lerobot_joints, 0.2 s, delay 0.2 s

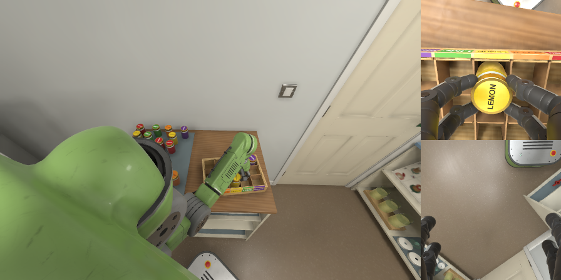R joints 30 -37 92 63 105 165 -15, 379 -370 1065, 0 0 -100, 0 100 0, 126, tips 18 -74 147, 18 74 147, -18 74 147, -18 -74 147. L joints 3 -22 70 62 126 140 80, 466 215 977, 0 0 -100, -73 68 0, 31, tips 19 24 146, 18 -23 146, -18 -22 146, -18 24 146. Torso joints 819. Base. Head 42 47. Camera 92 53 1666, 51 46 -73, 67 -74 0
{"right_j1.pos": 30.2, "right_j2.pos": -36.7, "right_j3.pos": 91.9, "right_j4.pos": 63.0, "right_j5.pos": 104.8, "right_j6.pos": 165.0, "right_j7.pos": -15.4, "right_grip.pos": 100, "right_thumb_x.pos": 18.4, "right_thumb_y.pos": -73.8, "right_thumb_z.pos": 146.7, "right_index_x.pos": 18.4, "right_index_y.pos": 73.6, "right_index_z.pos": 146.7, "right_middle_x.pos": -18.4, "right_middle_y.pos": 73.6, "right_middle_z.pos": 146.7, "right_ring_x.pos": -18.4, "right_ring_y.pos": -73.6, "right_ring_z.pos": 146.7, "left_j1.pos": 2.6, "left_j2.pos": -22.3, "left_j3.pos": 69.9, "left_j4.pos": 61.5, "left_j5.pos": 125.8, "left_j6.pos": 140.2, "left_j7.pos": 80.3, "left_grip.pos": 25, "left_thumb_x.pos": 19.1, "left_thumb_y.pos": 24.2, "left_thumb_z.pos": 146.3, "left_index_x.pos": 18.4, "left_index_y.pos": -23.1, "left_index_z.pos": 146.1, "left_middle_x.pos": -18.4, "left_middle_y.pos": -21.7, "left_middle_z.pos": 145.8, "left_ring_x.pos": -18.4, "left_ring_y.pos": 23.7, "left_ring_z.pos": 145.9, "t1.pos": 819.4, "forward.pos": 0.0, "left.pos": 0.0, "turn_left.pos": 0.0, "pan.pos": 42.0, "tilt.pos": 47.1}

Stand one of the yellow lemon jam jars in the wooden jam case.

{"right_j1.pos": 30.2, "right_j2.pos": -36.7, "right_j3.pos": 91.9, "right_j4.pos": 63.1, "right_j5.pos": 104.8, "right_j6.pos": 165.0, "right_j7.pos": -15.4, "right_grip.pos": 100, "right_thumb_x.pos": 18.5, "right_thumb_y.pos": -73.8, "right_thumb_z.pos": 146.7, "right_index_x.pos": 18.4, "right_index_y.pos": 73.6, "right_index_z.pos": 146.7, "right_middle_x.pos": -18.4, "right_middle_y.pos": 73.6, "right_middle_z.pos": 146.7, "right_ring_x.pos": -18.4, "right_ring_y.pos": -73.6, "right_ring_z.pos": 146.7, "left_j1.pos": 2.6, "left_j2.pos": -21.4, "left_j3.pos": 65.3, "left_j4.pos": 63.4, "left_j5.pos": 128.8, "left_j6.pos": 136.1, "left_j7.pos": 83.3, "left_grip.pos": 13, "left_thumb_x.pos": 18.2, "left_thumb_y.pos": 9.2, "left_thumb_z.pos": 141.3, "left_index_x.pos": 18.4, "left_index_y.pos": -2.1, "left_index_z.pos": 138.6, "left_middle_x.pos": -18.4, "left_middle_y.pos": -1.9, "left_middle_z.pos": 138.4, "left_ring_x.pos": -18.4, "left_ring_y.pos": 3.3, "left_ring_z.pos": 138.9, "t1.pos": 819.4, "forward.pos": -0.1, "left.pos": 0.1, "turn_left.pos": 0.0, "pan.pos": 41.8, "tilt.pos": 47.1}
